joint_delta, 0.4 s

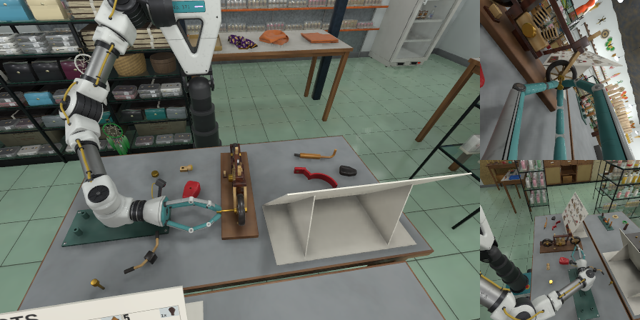R joints 42 32 -53 68 141 -58 -39, 606 29 864, 9 99 -8, 86 -4 50, 8, tips 0 -10 199, 10 5 200, -9 5 200. Torso joints 394. Base. Camera 961 45 1411, -71 10 -69, 14 99 0

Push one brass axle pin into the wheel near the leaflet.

R501487497503491515507492t500513496i487490494m514489493
